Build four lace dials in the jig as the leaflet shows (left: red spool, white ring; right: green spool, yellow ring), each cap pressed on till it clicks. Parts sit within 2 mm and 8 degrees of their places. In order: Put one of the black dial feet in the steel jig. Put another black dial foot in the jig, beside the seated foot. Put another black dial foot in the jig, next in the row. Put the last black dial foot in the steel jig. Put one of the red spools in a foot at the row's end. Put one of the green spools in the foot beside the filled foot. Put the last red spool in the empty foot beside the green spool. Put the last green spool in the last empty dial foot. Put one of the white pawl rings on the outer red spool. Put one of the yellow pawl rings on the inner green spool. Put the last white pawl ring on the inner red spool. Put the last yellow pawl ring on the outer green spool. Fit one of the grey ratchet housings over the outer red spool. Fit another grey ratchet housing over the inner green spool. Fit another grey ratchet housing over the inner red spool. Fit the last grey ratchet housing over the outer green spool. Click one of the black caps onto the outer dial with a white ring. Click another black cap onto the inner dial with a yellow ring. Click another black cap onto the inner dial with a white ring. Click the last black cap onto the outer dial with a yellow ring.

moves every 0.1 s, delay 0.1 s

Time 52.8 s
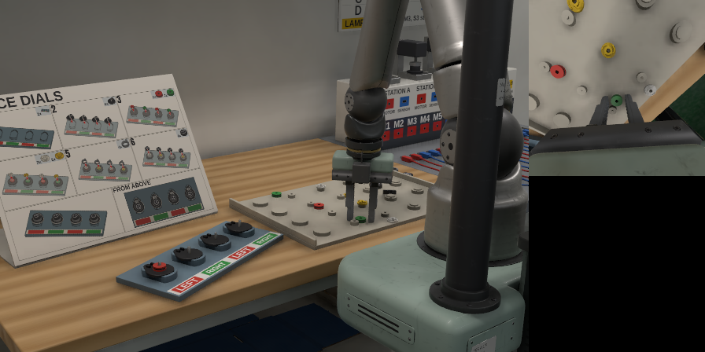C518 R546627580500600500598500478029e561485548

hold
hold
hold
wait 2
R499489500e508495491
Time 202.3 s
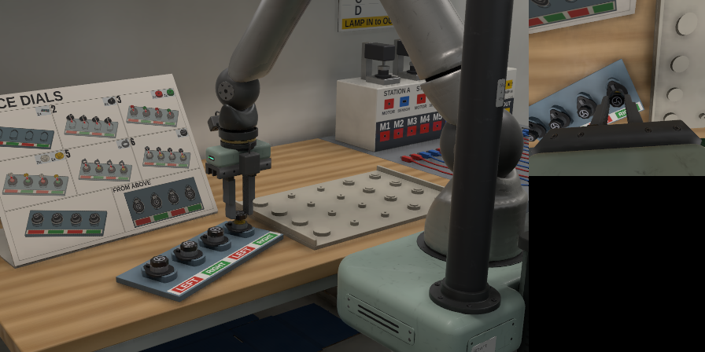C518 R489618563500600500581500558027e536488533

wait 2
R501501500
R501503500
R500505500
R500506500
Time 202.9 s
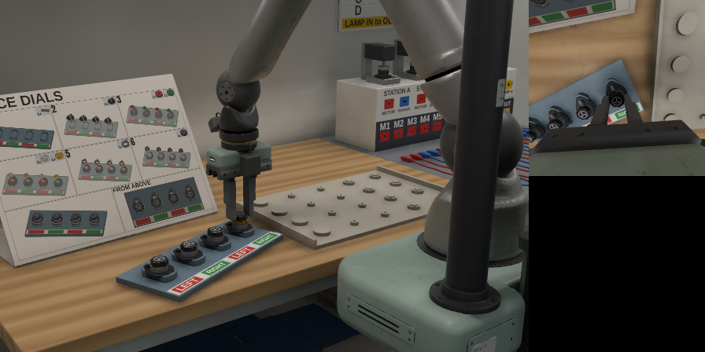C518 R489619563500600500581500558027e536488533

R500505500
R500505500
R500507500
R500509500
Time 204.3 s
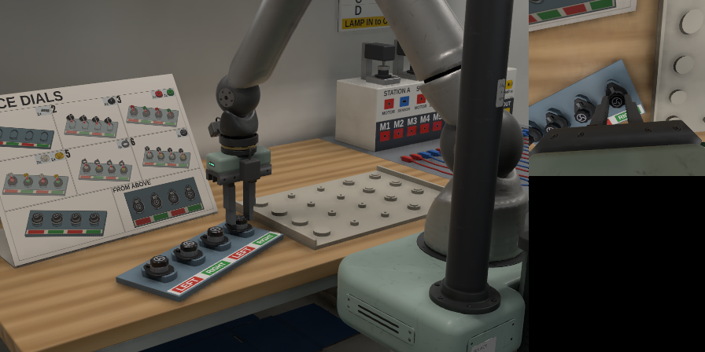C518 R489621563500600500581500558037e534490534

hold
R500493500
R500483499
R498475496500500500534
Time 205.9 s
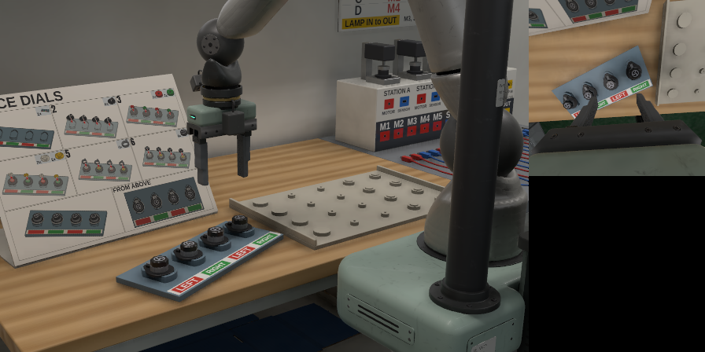C518 R482597550500600500581500558070e547481522

hold
hold
hold
hold
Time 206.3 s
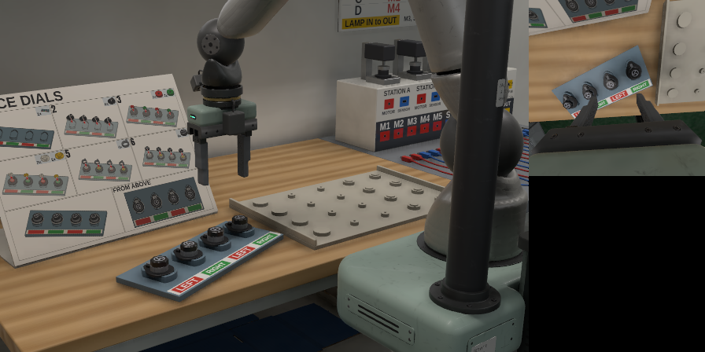C518 R482597550500600500581500558070e547481522

hold
hold
hold
hold
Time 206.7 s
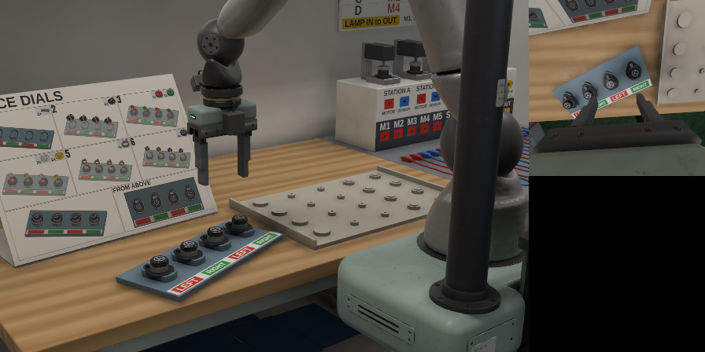C518 R482597550500600500581500558070e547481522

done
